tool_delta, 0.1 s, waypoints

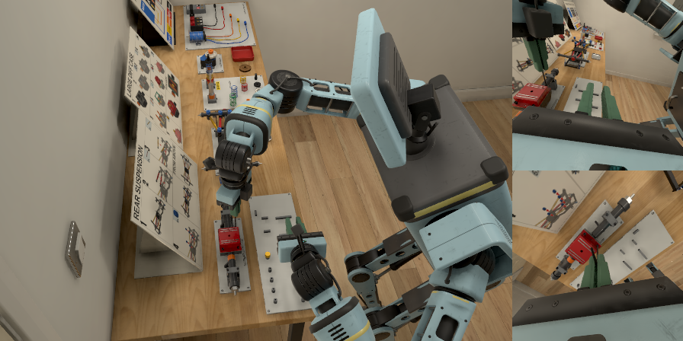R -53 991 781, 0 100 0, 42 0 91, 2. L 100 959 715, -13 28 95, 99 1 13, 16. Base. Camera 1147, 0 73 68, 100 0 0

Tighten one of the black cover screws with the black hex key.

R501500499500500445498 L500500499500501500500 B500501500
